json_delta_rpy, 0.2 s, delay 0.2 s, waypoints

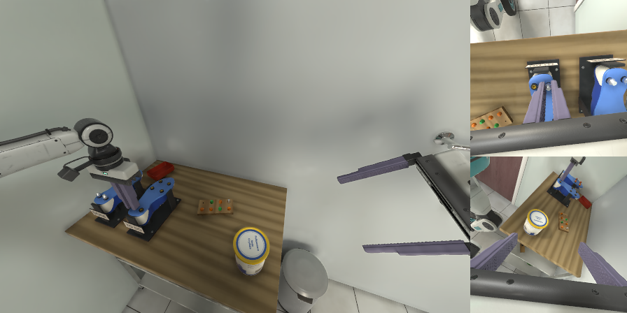R 424 -170 272, 8 78 -62, 91 20 36, 128. L 419 436 121, 0 0 -100, 1 100 0, 12. Base. Camera 156 21 545, 81 20 -55, 24 -97 0

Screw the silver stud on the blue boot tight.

{"right": {"position": {"x": -0.1, "y": 0.4, "z": -0.3}, "rotation": {"roll": 0.0, "pitch": 0.1, "yaw": 0.0}}, "left": {"position": {"x": 0.1, "y": -0.2, "z": -0.4}, "rotation": {"roll": 0.0, "pitch": -0.1, "yaw": -54.7}, "grip": 0.07}, "base": {"forward": 0.4, "left": 0.0, "turn_left": 0.0}}
